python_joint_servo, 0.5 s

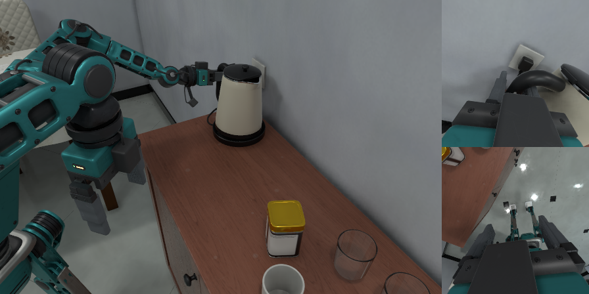R joints 119 6 -91 80 -61 97 -105, 408 40 327, 0 0 -100, 0 -100 0, 94. L joints 80 110 -113 87 -43 -26 161, 330 784 156, 72 67 -19, 69 -67 26, 36. Torso joints 215. Camera 684 -247 716, -27 73 -63, 94 33 -3
right.servo_j([2.083, 0.105, -1.594, 1.390, -1.073, 1.689, -1.834])
right.gripper.move(0.094)
left.servo_j([1.393, 1.920, -1.967, 1.512, -0.748, -0.456, 2.809])
left.gripper.move(0.036)
torso.move(0.215)

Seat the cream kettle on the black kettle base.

right.servo_j([2.084, 0.103, -1.590, 1.384, -1.073, 1.694, -1.835])
left.servo_j([1.524, 1.932, -2.108, 1.519, -0.877, -0.539, 2.897])
left.gripper.move(0.000)
torso.move(0.213)
